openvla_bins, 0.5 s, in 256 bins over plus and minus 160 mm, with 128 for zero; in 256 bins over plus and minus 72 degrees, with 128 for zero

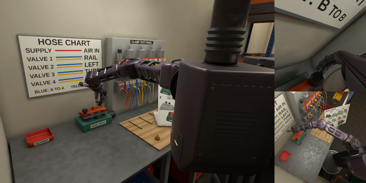R -240 67 991, -4 95 30, 30 -27 91, 37, tips 13 14 105, 20 64 105, 5 64 106, -8 34 54, -18 33 49. Base. Camera 497, 4 -95 -30

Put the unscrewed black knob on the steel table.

128 128 127 127 131 129 107 128 131 128 128 126 128 128 126 128 128 128 128 128 128 128 128 128 128
